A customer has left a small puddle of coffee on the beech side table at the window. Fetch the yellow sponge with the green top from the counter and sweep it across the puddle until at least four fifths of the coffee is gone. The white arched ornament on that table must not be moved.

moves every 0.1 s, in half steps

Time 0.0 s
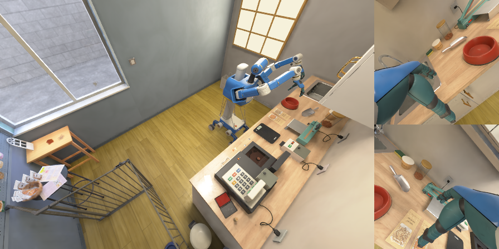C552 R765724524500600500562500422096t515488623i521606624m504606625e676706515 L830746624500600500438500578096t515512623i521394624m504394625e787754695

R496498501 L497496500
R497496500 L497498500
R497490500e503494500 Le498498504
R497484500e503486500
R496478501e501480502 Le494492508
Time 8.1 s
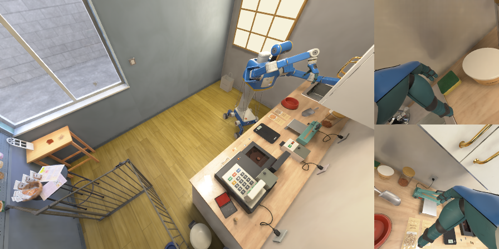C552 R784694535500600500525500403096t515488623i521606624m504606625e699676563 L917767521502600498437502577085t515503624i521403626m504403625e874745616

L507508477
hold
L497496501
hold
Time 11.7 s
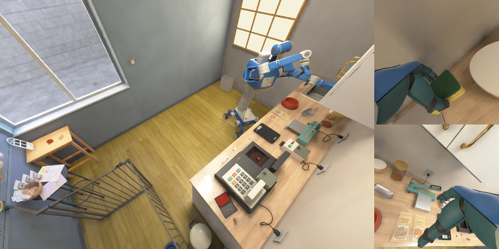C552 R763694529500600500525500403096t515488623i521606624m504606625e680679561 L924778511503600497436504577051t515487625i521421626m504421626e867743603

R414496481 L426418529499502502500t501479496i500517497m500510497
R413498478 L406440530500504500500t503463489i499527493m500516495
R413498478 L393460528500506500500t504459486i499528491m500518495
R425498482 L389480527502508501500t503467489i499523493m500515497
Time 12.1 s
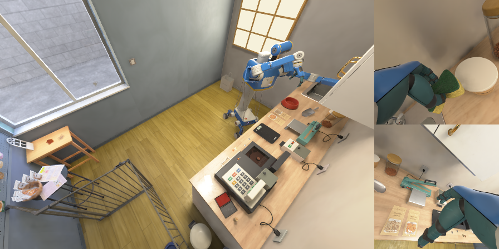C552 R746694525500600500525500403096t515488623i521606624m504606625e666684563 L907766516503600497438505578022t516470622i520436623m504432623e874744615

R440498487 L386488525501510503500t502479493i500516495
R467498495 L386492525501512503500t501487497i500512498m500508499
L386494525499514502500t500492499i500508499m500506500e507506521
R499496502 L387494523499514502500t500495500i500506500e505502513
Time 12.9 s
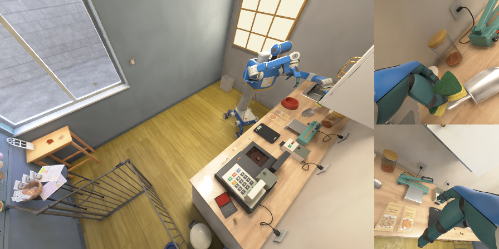C552 R738694523500600500525500403096t515488623i521606624m504606625e660686564 L862764526502600496452504588029t515479625i521436626m504435626e876747623

L386494525502516501500t500493499i500504499
L388492526501514503500
L386492525502514501500t500492499
L388494526500514500500t500492499i500504499m500504499
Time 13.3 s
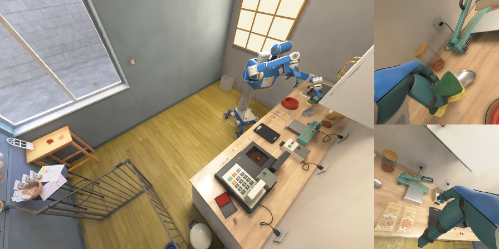C552 R738694523500600500525500403096t515488623i521606624m504606625e660686564 L839763531502600497461504592031t515481625i521435626m504435626e874749618

L386494525500514500500
L388494526500514500500
L388492526502512501500i500504499e471486444
L390494525502510501500e473466445
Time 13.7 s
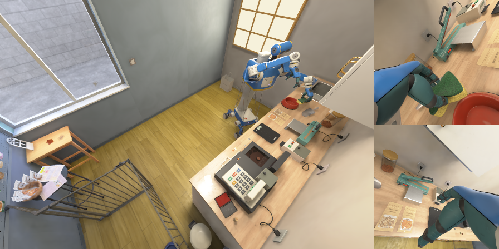C552 R738694523500600500525500403096t515488623i521606624m504606625e660686564 L816763536502600496470504595033t515482625i521435626m504434627e869750607

Re500496504 L400494523500508500500e477452451
L420494519499506502500e482452465
L444494515501504503500e484458474
Re504504497 L468496511e492478485
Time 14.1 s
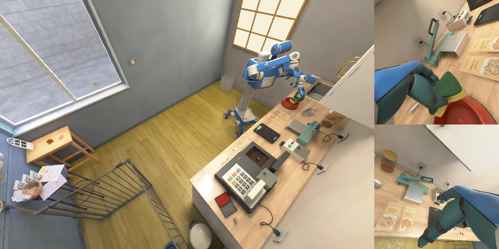C552 R738694523500600500525500403096t515488623i521606624m504606625e660684565 L799762540501600496475504597033t515482625i521435626m504434627e865740599

hold
hold
hold
hold
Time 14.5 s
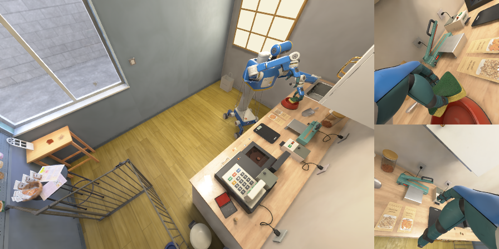C552 R738694523500600500525500403096t515488623i521606624m504606625e660685565 L798762540501600497475503597033t515482625i521435626m504434627e864739599

Lt500492499
R498496504 L499498502
R498494504 L500500500
hold
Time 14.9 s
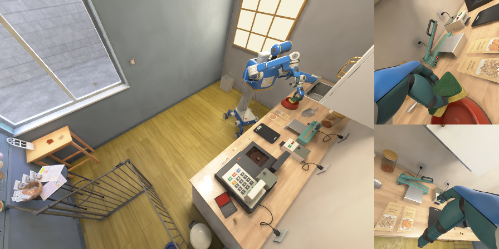C552 R738694523500600500525500403096t515488623i521606624m504606625e660685565 L798762540501600497475503597033t515483625i521435626m504434627e864739599

R500496504
hold
hold
hold
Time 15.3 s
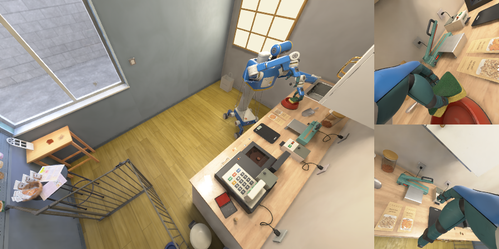C552 R738694523500600500525500403096t515488623i521606624m504606625e660685565 L798762540501600497475503597033t515483625i521435626m504434627e864739599

E494501
E476505
E448510
E417517
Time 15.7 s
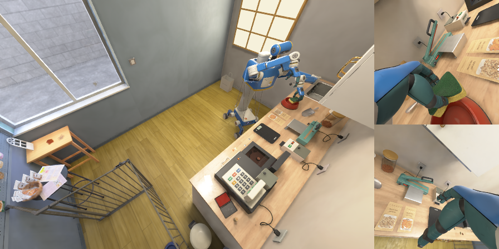C552 R738694523500600500525500403096t515488623i521606624m504606625e660685565 L798762540501600497475503597033t515483625i521435626m504434627e864739599

E388523
E364528
E346531
E339532
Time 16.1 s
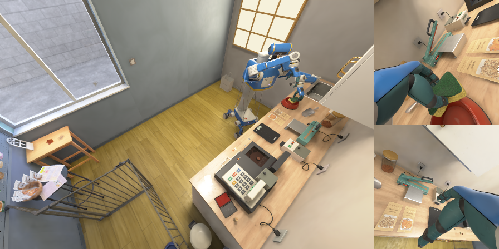C552 R738694523500600500525500403096t515488623i521606624m504606625e660685565 L798762540501600497475503597033t515483625i521435626m504434627e864739599

E340532
E349530
E367526
E391522
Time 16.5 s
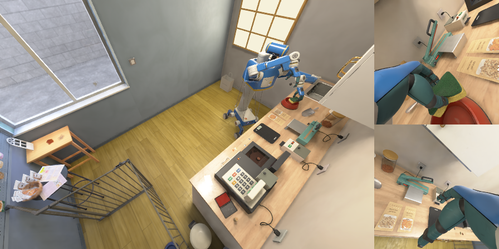C552 R738694523500600500525500403096t515488623i521606624m504606625e660685565 L798762540501600497475503597033t515483625i521435626m504434627e864739599

E422516
E455509
hold
hold
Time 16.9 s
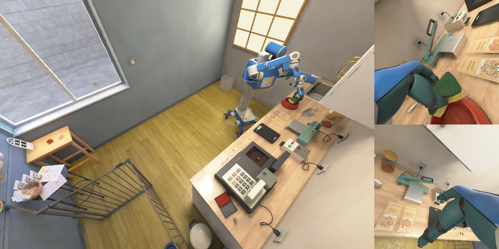C552 R738694523500600500525500403096t515488623i521606624m504606625e660685565 L798762540501600497475503597033t515483625i521435626m504434627e864739599

hold
hold
hold
hold
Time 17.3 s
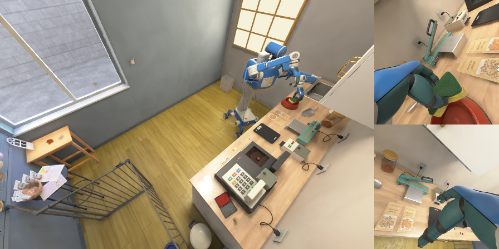C552 R738694523500600500525500403096t515488623i521606624m504606625e660685565 L798762540501600497475503597033t515483625i521435626m504434627e864739599

hold
B501498499
B502494497
B503490495
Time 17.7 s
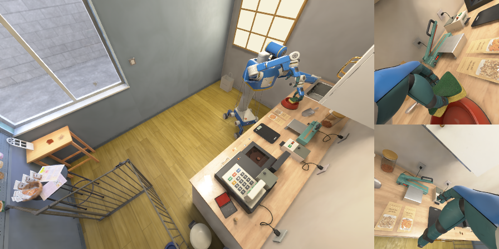C552 R737694523500600500524500403096t515488623i521606624m504606625e659685565 L797762539500600497475503597033t515483625i521435626m504434627e863739597

B505486494
B506481492
B507477490
B508473488
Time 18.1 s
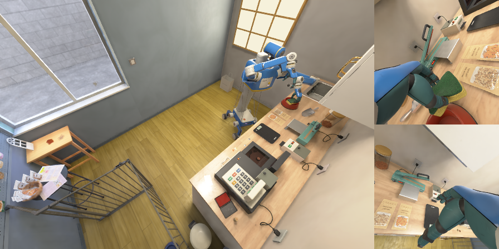C552 R727694519500600500522500402096t515488623i521606624m504606625e650685563 L787763534500600497478503597033t515483625i521435626m504434627e855739590

B510470487
B511466485
B512462483
B513459482
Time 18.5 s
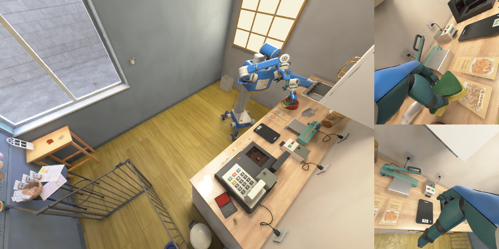C552 R708694512500600500518500402096t515488623i521606624m504606625e633685559 L769762524500600497482503598033t515483625i521435626m504434627e839739577

R493498501 B514456480
B515452478
B516449477
B517446476
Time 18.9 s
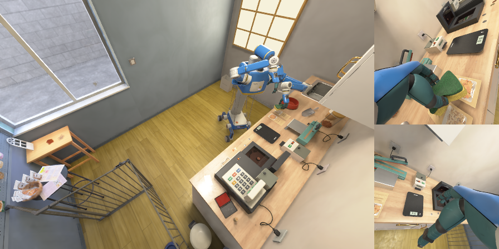C552 R680694503500600500511500401096t515488623i521606624m504606625e608685555 L742762511500600497488503599033t515483625i521435626m504434627e815739560

B517444475
B518441474
B519439473
B519436471
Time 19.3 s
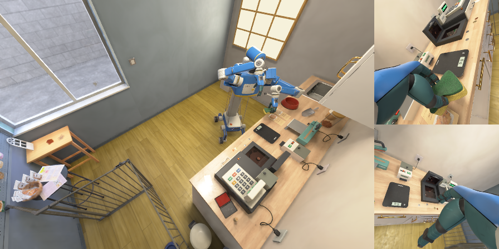C552 R646694495500600500504500400096t515488623i521606624m504606625e578685552 L708762498500600497496503600033t515483625i521435626m504434627e785739541

B519435471
B520433471
B521431469
B521430469
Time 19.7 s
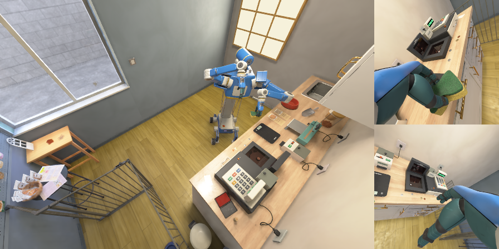C552 R605694489500600500495500400096t515488623i521606624m504606625e543685552 L667762486500600497505503600033t515483625i521435626m504434627e748739522

B522429468
B522429468
B522427468
B522426468
